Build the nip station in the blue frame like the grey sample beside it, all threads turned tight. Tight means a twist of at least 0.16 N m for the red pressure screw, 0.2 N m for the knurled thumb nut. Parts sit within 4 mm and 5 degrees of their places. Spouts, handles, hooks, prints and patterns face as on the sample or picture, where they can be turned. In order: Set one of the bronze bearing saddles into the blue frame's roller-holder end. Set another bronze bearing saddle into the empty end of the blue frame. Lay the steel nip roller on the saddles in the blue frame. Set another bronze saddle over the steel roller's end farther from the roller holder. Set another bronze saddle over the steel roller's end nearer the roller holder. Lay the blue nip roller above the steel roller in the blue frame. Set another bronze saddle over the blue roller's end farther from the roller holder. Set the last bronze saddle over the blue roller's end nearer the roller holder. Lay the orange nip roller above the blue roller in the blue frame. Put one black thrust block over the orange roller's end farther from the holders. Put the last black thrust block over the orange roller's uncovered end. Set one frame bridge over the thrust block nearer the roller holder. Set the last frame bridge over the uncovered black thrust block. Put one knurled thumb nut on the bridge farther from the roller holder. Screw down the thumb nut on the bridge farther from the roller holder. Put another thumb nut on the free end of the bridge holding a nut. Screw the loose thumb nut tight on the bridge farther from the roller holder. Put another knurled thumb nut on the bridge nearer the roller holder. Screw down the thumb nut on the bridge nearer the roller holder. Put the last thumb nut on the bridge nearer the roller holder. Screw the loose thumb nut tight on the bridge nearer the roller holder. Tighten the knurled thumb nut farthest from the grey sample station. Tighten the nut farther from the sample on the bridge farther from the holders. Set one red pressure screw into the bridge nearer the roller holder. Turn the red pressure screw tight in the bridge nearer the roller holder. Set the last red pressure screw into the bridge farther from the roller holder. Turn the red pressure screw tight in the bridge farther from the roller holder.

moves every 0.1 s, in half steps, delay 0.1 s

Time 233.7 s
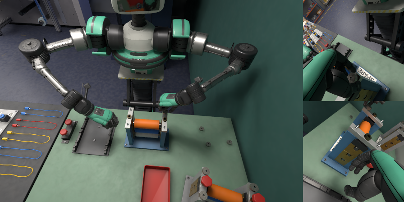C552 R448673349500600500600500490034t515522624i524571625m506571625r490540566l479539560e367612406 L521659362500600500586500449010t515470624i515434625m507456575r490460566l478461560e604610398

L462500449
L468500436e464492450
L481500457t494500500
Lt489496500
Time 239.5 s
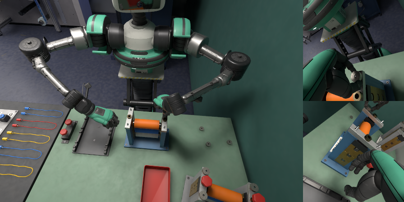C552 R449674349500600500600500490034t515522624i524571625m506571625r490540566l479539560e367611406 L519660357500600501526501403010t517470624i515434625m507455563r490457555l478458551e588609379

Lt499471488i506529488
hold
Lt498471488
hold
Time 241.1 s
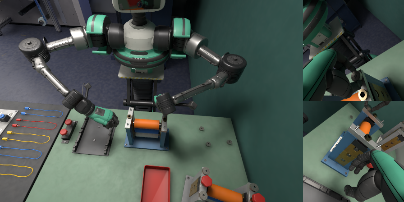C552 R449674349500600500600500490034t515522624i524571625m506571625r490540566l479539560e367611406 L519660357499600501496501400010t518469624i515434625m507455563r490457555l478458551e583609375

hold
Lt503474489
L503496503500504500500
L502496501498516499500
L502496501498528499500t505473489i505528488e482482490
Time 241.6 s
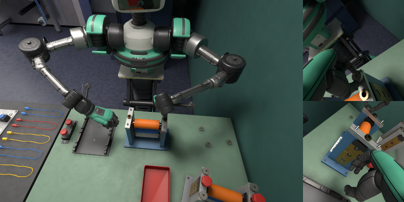C552 R448674349500600500600500490034t515522624i524571625m506571625r490540566l479539560e367611406 L518660358500600501492501400007t511468623i515436624m507455562r490457555l478458551e582608375

L502496501500534500500e484474491
L503498500500532500500e479470490
L506498500500520500500
hold
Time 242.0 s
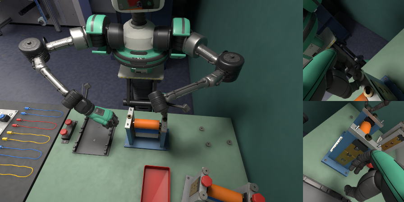C552 R448674349500600500600500490034t515522624i524571625m506571625r490540566l479539560e367611406 L518660358500600501471500404008t514468623i517435625m507455562r490457555l478458551e578604373

hold
hold
L504498501500518497500e490486494
L502498501500530497500e484476494
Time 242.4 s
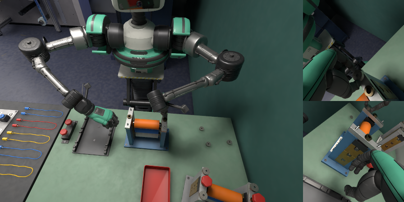C552 R448674349500600500600500490034t515522624i524571625m506571625r490540566l479539560e367611406 L518660358499600501468500405008t515468623i517435625m507455562r490457555l478458551e578604373

L503498500500522500500
hold
hold
hold
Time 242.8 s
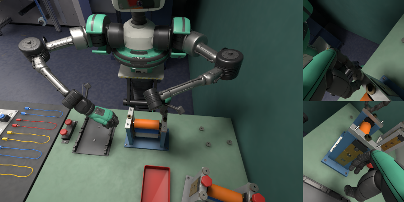C552 R448674349500600500600500491034t515522624i524571625m506571625r490540566l479539560e367611406 L518660358500600501456501410008t516468623i517435625m507455562r490457555l478458551e576601372

L502498501498514499500e489480498
L499498502498524499500e486468498
L499498502500528500500e481470497
L500498500500528500500t502473488e484468500
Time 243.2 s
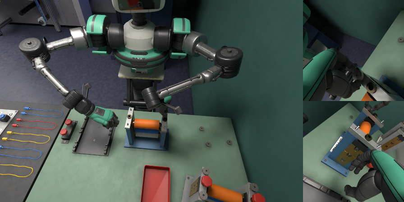C552 R448674349500600500600500490034t515522624i524571625m506571625r490540566l479539560e367611406 L518660358500600500448500415008t515468623i517435625m507455562r490457555l478458551e574598371

Lt508479491
L504498495500506500500
hold
Lt508478490
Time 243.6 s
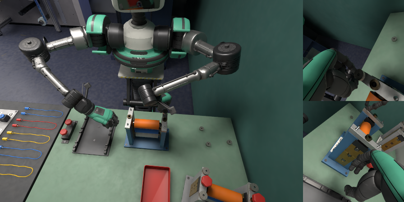C552 R448674350500600500600500490034t515522624i524571625m506571625r490540566l479539560e367611406 L517659359500600501438501422003t511463622i518436625m507455562r490457555l478458551e572594371

L505496494t506483493i501521491
L505484494t502494498i500507498
L505472494t500501500i501500500
L502474494t500502500i502498500
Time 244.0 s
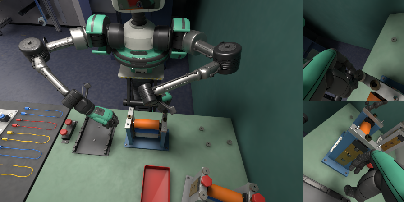C552 R448674349500600500600500490034t515522624i524571625m506571625r490540566l479539560e367611406 L518657359500600501437501422000t512460621i516439624m507455562r490457555l478458551e572593371

Lt499510502i500492501m500501502r500501501l500501501
Lt501513502i499491501m500501506r500503503
Lt502511502i498494501m500502507r500501505l501502505
Lt502508502m500501507r500501504l501501504
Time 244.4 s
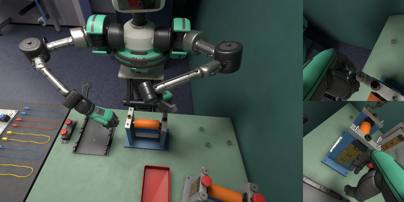C552 R448674349500600500600500490034t515522624i524571625m506571625r490540566l479539560e367611406 L518655358500600501437501422013t512472623i517431625m507456566r490459557l478459552e572592372

Lt502504501m500500506r500501507l501501506
Lr500501505
L500502500r500501504l500501504
L500502500r500500502l500500502
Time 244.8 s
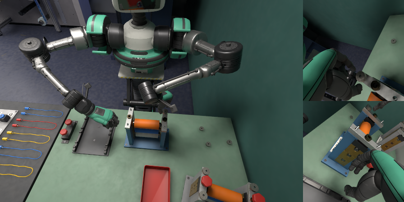C552 R449674349500600500600500490034t515522624i524571625m506571625r490540566l479539560e367611406 L518655358500600501437501422019t514477624i516429625m507457573r490460564l479461558e572592372

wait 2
Lt500501500i500498500m499500501
Lt500508502i501490502m499500510
Lt500521502i503479502m498487534
Lt501528500i505475500m498458548
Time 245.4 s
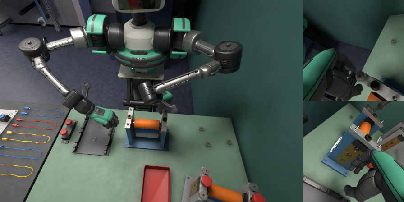C552 R448674349500600500600500490034t515522624i524571625m506571625r490540566l479539560e367611406 L518656358500600501437501422023t514479625i516426626m506457576r490460566l479461560e572592372

Lt501526497i506477497m500445539
Li505485497m502455517
Lm502473502
Lm501488499
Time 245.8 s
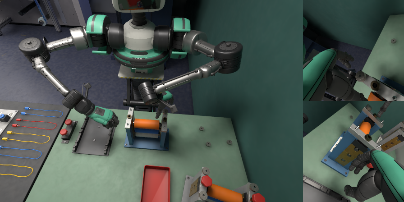C552 R448674349500600500600500490034t515522624i524571625m506571625r490540566l479539560e367611406 L518656358500600501437501422093t515510624i522396625m505406626r490460566l479461560e572592372

Li501500500
L504498498t500495501i501505501m500508500
L510498495t500489501i500511501m500512500
L511498496t500487501i500511500m500512500e506492505
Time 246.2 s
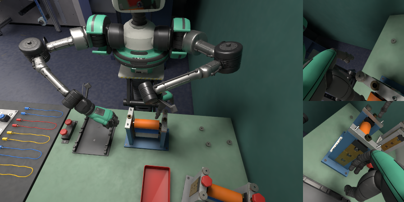C552 R448674349500600500600500490034t515522624i524571625m506571625r490540566l479539560e367611406 L518656358500600501437501422096t515511623i524397625m506396625r490460566l479461560e572592372

L507500498t500487500i500507499m500512500
Lt500488500i500508499m500512500
Lt500488500i500511500m500512500
Lt500487500i500512500m500512500
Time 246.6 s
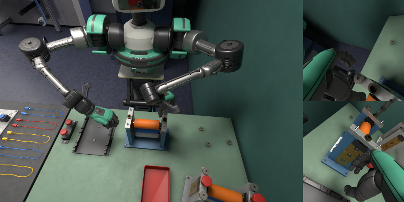C552 R449674349500600500600500490034t515522624i524571625m506571625r490540566l479539560e367611406 L520656357500600501437501422068t515494624i524409625m506413625r490460566l479461560e573592373

Lt500489500i500512500m500511500
L500498500t500492500i500510500m500505500
Lt500498500i500505500m500503500
L500498500500496500500t500498500i500503500
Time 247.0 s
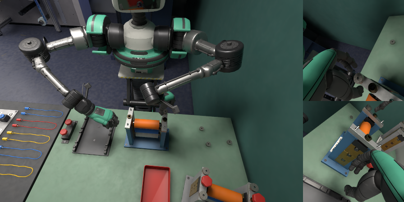C552 R448674349500600500600500490034t515522624i524571625m506571625r490540566l479539560e367611406 L519656357500600501437501422040t515481624i523425625m506426625r490460566l479461560e573592373

L500500500500488500500t500495499i500503499m500504499l500500499
L500500500500478500500t500499500i500501500m500501500l501500500
L502500501500472500500
L502500501500468500500
